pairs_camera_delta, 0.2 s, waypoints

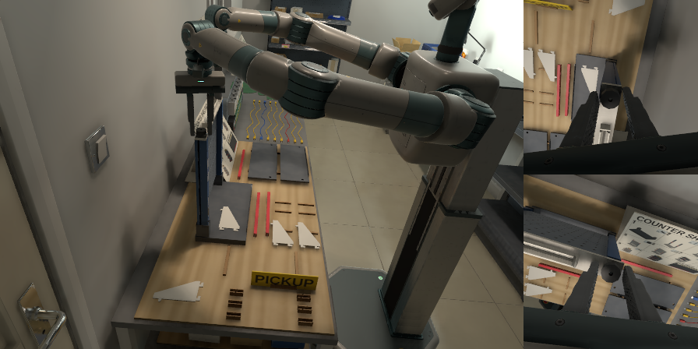R -161 -297 1276, -7 85 53, -12 -53 84, 38. L -176 -127 1003, -7 85 53, -97 7 -25, 38. Base. Camera 861, 7 -85 -53

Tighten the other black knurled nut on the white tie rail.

R: position x=+0 y=+0 z=+0 rotation rx=+2.6 ry=-31.3 rz=-19.6 | L: position x=+0 y=+0 z=+0 rotation rx=+2.6 ry=-31.3 rz=-19.5 | base forward=+0 left=+0 turn_left=+0.0
